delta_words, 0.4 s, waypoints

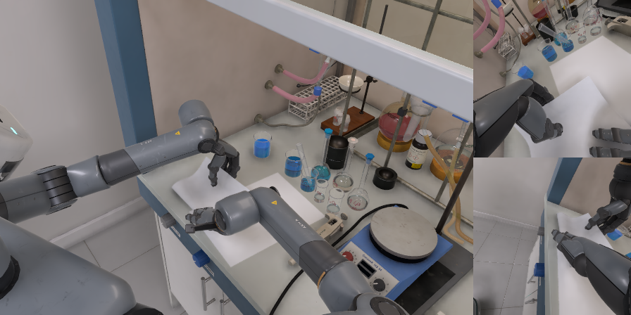R -68 797 635, -15 98 -12, -22 8 97, 28, tips 58 103 74, 33 142 96, 6 154 100, -22 145 96. L -38 746 821, -15 97 -19, -70 -24 -67, 34, tips 17 -21 123, 26 -72 125, 6 -72 125, -15 -72 121. Camera 799, 0 63 77, 100 -1 0

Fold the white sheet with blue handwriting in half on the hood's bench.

R down 3 near 1 tipnear 1 close 2t499500500i500500500m500496505r500498503 L right 6 up 12 away 7 tipaway 4 tipright 2t500500500i500501501m500500500r500500500
